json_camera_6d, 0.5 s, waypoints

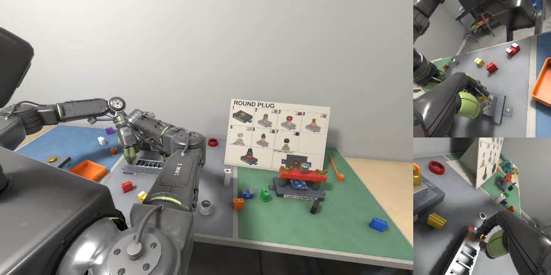R -150 102 817, -2 85 52, 100 5 -5, 3, tips 4 37 122, 23 48 123, 5 62 126, -10 42 56, -22 42 51. L -323 87 834, -1 85 53, -58 -44 69, 1, tips 27 -40 122, 26 -61 127, 5 -50 123, -10 -43 56, -22 -42 51. Base. Camera 1463, 2 -85 -52
{"right": {"position": [-0.150, 0.102, 0.817], "rotation": [0.071, -0.520, 0.851, 0.997, 0.053, -0.051], "gripper": 0.003, "thumb": [0.004, 0.037, 0.122], "index": [0.023, 0.048, 0.123], "middle": [0.005, 0.062, 0.126], "ring": [-0.010, 0.042, 0.056], "little": [-0.022, 0.042, 0.051]}, "left": {"position": [-0.323, 0.087, 0.834], "rotation": [-0.815, 0.303, -0.494, -0.580, -0.436, 0.688], "gripper": 0.001, "thumb": [0.027, -0.040, 0.122], "index": [0.026, -0.061, 0.127], "middle": [0.005, -0.050, 0.123], "ring": [-0.010, -0.043, 0.056], "little": [-0.022, -0.042, 0.051]}, "base": [0.000, 0.000, 0.000]}

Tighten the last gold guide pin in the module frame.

{"right": {"position": [-0.145, 0.081, 0.798], "rotation": [0.069, -0.519, 0.852, 0.997, 0.052, -0.049], "gripper": 0.052, "thumb": [0.014, 0.015, 0.124], "index": [0.023, 0.082, 0.125], "middle": [0.006, 0.079, 0.125], "ring": [-0.010, 0.041, 0.062], "little": [-0.022, 0.040, 0.057]}, "left": {"position": [-0.324, 0.065, 0.816], "rotation": [-0.807, 0.300, -0.508, -0.590, -0.439, 0.678], "gripper": 0.052, "thumb": [0.016, -0.015, 0.124], "index": [0.024, -0.080, 0.125], "middle": [0.006, -0.082, 0.124], "ring": [-0.010, -0.041, 0.062], "little": [-0.022, -0.041, 0.056]}, "base": [-0.001, 0.000, 0.000]}
